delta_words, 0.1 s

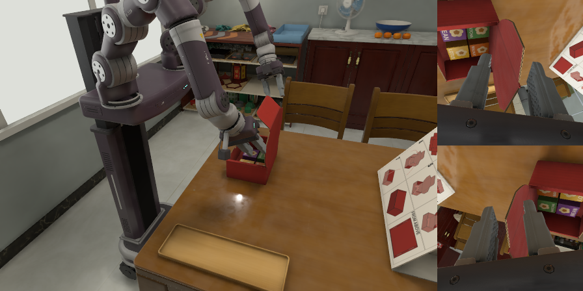R 96 440 679, 52 79 32, -84 42 33, 32. L 208 417 1023, 17 81 -56, 86 -40 -32, 44. Base. Camera 1432, -1 53 85, 100 3 0

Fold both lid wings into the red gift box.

R right 9 up 1 away 3 tipaway 7 ccw 1 tipleft 6 L right 11 down 7 near 4 tipnear 1 cw 1 tipleft 9 close 5 B500500500
